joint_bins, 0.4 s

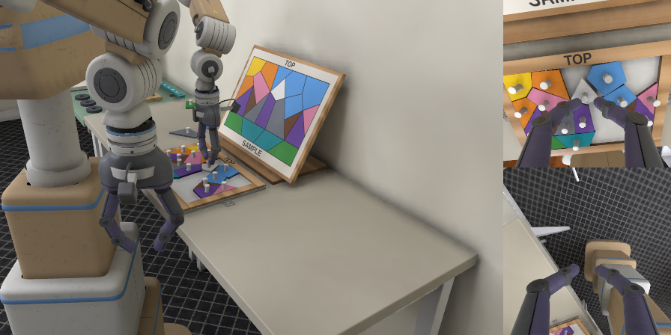R joints 96 60 -123 135 -67 -17 -20, 236 -342 155, 0 0 -100, -100 0 0, 23, tips 0 -20 146, 0 20 146. L joints 72 18 -111 94 -64 -19 -81, 315 165 45, 0 -1 -100, 41 -91 0, 17, tips 0 18 145, 0 -16 145. Torso joints 645. Base. Camera 343 -848 528, 7 89 -45, 100 -7 2

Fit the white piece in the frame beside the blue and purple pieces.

128 128 128 128 128 128 128 47 128 128 128 128 128 128 134 116 132 100 126 144 119 45 128 130 129 128 124 129 128 128 128 128
